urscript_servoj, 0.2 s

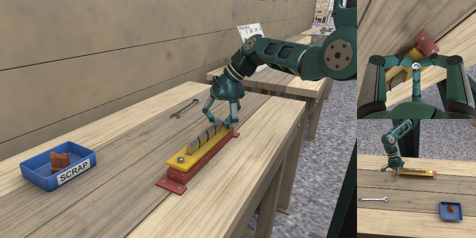R joints 58 -13 103 33 -66 122, 268 -197 45, 0 0 -100, -99 12 0, 18, tips 0 -17 136, 14 8 136, -15 9 136. Torso joints 815. Base. Camera 301 563 389, 13 -91 -40, -99 -15 1
servoj([1.0109, -0.2228, 1.8033, 0.5745, -1.1577, 2.1303])
rq_move(224)
set_thumb([0.000, -0.017, 0.136])
set_index([0.014, 0.008, 0.136])
set_middle([-0.015, 0.009, 0.136])
set_torso([0.815])
set_base([0.000, 0.000, 0.0000])

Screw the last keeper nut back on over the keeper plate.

servoj([1.0674, -0.1346, 1.7243, 0.6909, -1.4786, 1.7045])
rq_move(227)
set_thumb([0.000, -0.016, 0.136])
set_index([0.013, 0.008, 0.136])
set_middle([-0.013, 0.008, 0.136])
set_base([0.000, 0.000, 0.0001])
